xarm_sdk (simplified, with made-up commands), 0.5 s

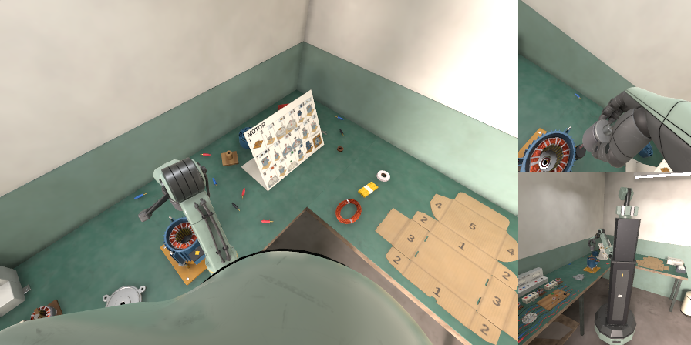R 344 367 324, 3 3 -100, 54 84 4, 43, tips 20 25 149, 31 87 150, 8 87 150, -13 52 68. Base. Head 19 54. Camera 99 25 923, 55 19 -81, 33 -94 0
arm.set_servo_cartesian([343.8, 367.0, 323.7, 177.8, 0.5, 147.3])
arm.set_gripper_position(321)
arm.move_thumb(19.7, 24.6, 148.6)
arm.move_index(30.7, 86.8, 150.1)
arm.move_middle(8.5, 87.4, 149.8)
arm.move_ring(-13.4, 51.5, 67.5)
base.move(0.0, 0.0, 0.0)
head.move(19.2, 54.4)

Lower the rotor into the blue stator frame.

arm.set_servo_cartesian([283.2, 360.8, 314.2, 178.0, 0.0, 152.7])
arm.set_gripper_position(212)
arm.move_thumb(24.7, 77.6, 126.6)
arm.move_index(27.4, 59.0, 141.8)
arm.move_middle(7.5, 60.4, 139.8)
arm.move_ring(-13.4, 50.7, 68.0)
head.move(19.1, 54.4)
